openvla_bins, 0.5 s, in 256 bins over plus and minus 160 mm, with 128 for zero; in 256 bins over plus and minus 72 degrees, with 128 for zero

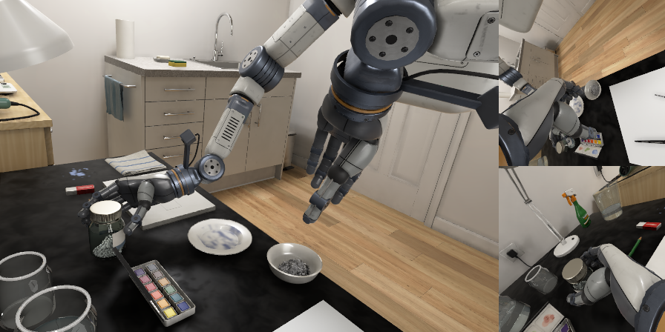R -253 98 614, -35 64 -68, -93 -23 27, 79, tips 15 0 124, 21 94 126, 4 94 125, -12 94 122, -28 95 107. L 92 43 418, -40 85 35, -45 15 -88, 80, tips 15 0 125, 21 -94 125, 4 -95 125, -12 -95 122, -27 -92 108. Camera 401, 11 -93 -36

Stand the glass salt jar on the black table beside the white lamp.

150 73 157 128 128 128 209 128 128 128 128 128 128 128 128 128 128 128 128 128 128 128 128 128 128 128 128 128 212 128 128 128 128 128 128 128 128 128 128 128 128 128 128 128
